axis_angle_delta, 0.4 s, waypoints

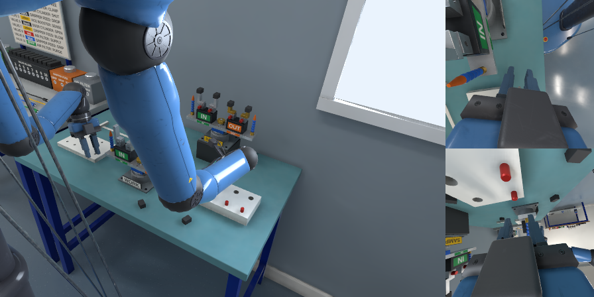R 499 -94 104, -1 75 -66, -100 -1 1, 35. L 400 304 103, -10 -32 -94, -96 29 0, 25. Base. Camera -227 -509 779, 76 35 -55, 47 -88 10

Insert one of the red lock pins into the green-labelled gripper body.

right position: 0.2 -0.7 -4.9; rotation: 1.00 0.00 -0.03 4.4
left position: 0.0 0.1 0.0; rotation: -0.54 0.82 -0.20 0.1
base: 0.0 0.0 0.0
